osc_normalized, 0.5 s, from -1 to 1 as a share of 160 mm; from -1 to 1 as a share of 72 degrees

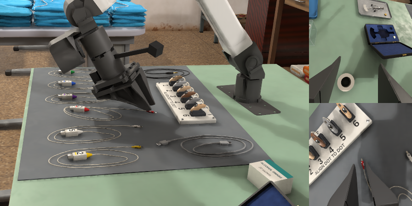R 327 -274 21, -45 18 -87, 63 76 -17, 21. L 299 354 106, 66 -37 -65, -41 -91 10, 75. Camera 636 554 379, -34 -86 -37, -94 34 5

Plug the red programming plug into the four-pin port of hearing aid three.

[0.014, 0.026, -0.040, 0.000, 0.000, 0.011, 0.73, 0.000, 0.000, 0.000, 0.000, 0.000, 0.000, -1.00]
